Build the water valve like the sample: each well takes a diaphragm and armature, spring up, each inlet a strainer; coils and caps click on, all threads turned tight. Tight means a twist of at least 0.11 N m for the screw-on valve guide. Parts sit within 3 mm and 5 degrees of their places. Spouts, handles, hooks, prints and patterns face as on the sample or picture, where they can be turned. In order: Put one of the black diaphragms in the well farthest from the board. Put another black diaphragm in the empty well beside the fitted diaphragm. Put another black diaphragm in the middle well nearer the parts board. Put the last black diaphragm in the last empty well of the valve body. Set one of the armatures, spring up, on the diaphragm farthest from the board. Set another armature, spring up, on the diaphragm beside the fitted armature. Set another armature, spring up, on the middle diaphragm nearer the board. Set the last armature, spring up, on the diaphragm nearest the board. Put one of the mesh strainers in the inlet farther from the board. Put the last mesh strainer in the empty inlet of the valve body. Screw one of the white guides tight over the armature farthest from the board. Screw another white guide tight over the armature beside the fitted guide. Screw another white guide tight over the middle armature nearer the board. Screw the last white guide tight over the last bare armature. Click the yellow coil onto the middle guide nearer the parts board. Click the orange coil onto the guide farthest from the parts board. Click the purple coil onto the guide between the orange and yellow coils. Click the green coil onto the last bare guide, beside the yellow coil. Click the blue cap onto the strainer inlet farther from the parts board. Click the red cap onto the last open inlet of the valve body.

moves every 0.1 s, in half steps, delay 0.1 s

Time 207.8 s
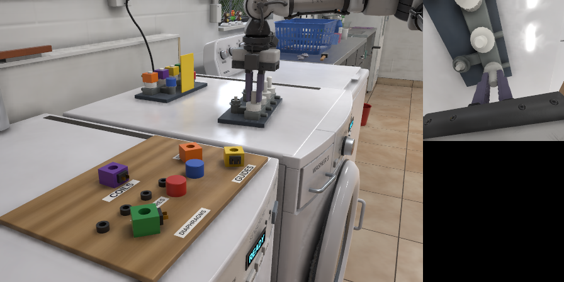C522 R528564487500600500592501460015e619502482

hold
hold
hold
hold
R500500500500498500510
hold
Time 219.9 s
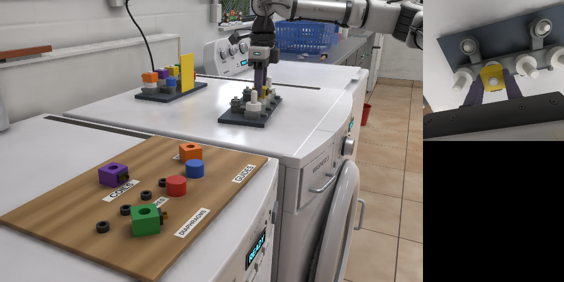C522 R534563502500600501533499595035e622516485

R500532500
R501536499
R501540499
R497504503500500500500
R499500501499500499500
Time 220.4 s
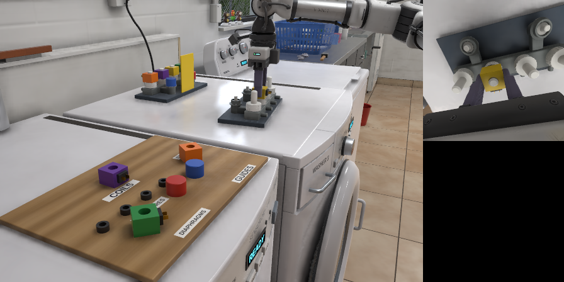C522 R533564502499600501533499595035e622516485

hold
hold
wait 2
R500498500
R501496499
R501494499
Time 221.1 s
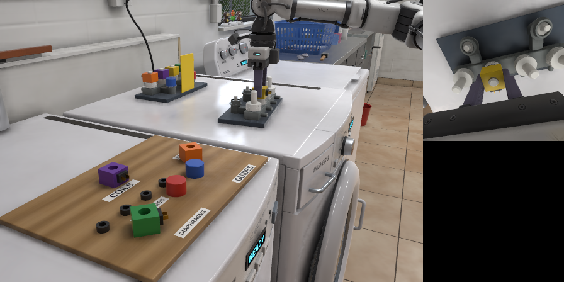C522 R533564503500600501533499595035e622516485

hold
R500492500
hold
hold
R501498499500500500500
hold
hold
hold
R500500500
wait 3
R500500500500500500510
R500500500500500500509
hold
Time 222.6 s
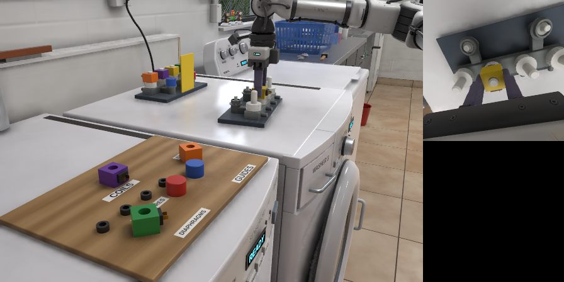C522 R533564502500600501533499595035e622516485

hold
R500494500
R501478499499500499500
R500462497
R496454493500494500500
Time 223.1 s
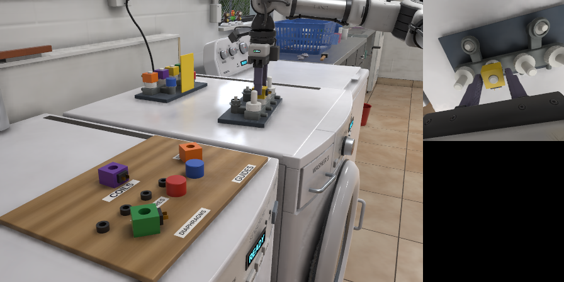C522 R534561502500600500533500595044e622515485

R492454486500484500500
R485464473500474500500
R479476460500466500508
R475486453500462500500
R473488451500460500500
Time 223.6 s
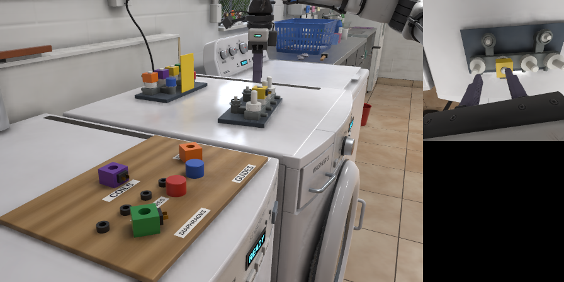C522 R530552496500600501513499599044e619510484

R473492451499462501500
R475494450497462500500
R475496450499462499500
R472498450500462500500
R473498451500462500500
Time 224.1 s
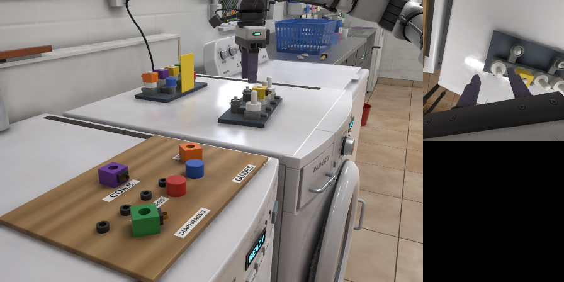C522 R524550484500600500481500598052e613510485

R475500450500462500500
R475500450500462500500
R473500451499462501500e472488496
R473500451499462501500e473474492
R476500451500462500500
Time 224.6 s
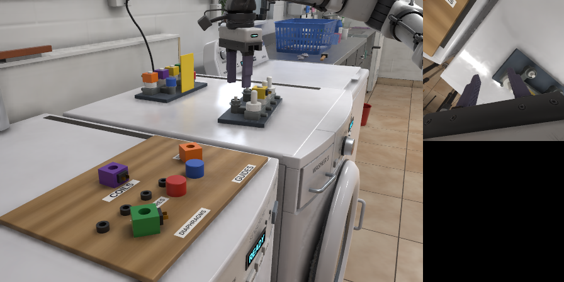C522 R517550470500600500446500584052e605510485

R475500450500462500500
R473500451500462500500
R473500451500462500500
R475500450500462500500
R475500450500462500500
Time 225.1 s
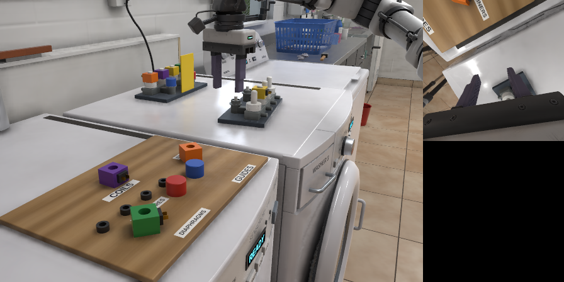C522 R510550457500600501421500561052e596508484

R475500450499462499500
R475500450497462500500
R473502451499462501500
R473502451500462500500
R473504451500462500500
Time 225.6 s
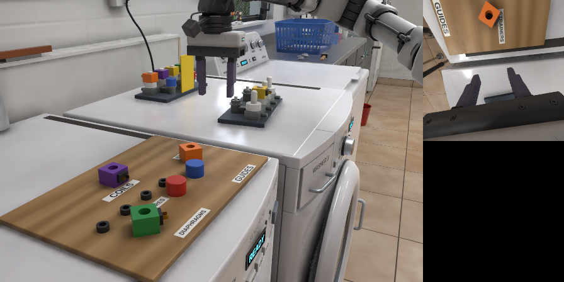C522 R503550444500600500405500531052e585509482

R475506450500462500500
R475508450500462500500
R473510451500460500500
R475512453499462501500
R476518454499462501500
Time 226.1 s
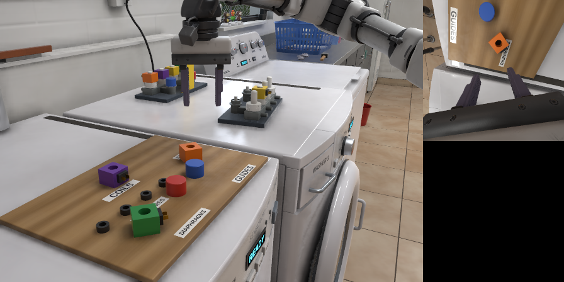C522 R496552431500600500400500496052e573510478

R477524455500462500500
R481534463500462500500
R485540473500464500500
R492540486500470500500
R497534494500478500500
